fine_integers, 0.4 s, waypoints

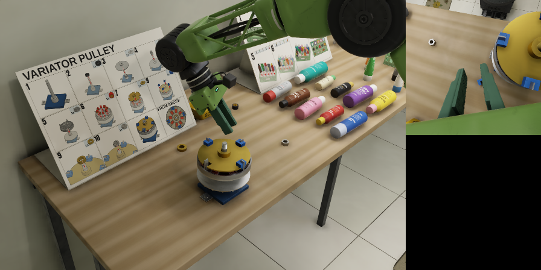R 960 -83 902, -52 -18 -84, -33 94 0, 25. Base. Camera 486 640 1495, 50 -64 -58, -79 -62 0
96044,-8319,90167,4306,-25277,1270,2525,0,0,0

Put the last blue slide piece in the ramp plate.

98720,-6940,83627,5979,-22983,2449,2525,-7,1,-1
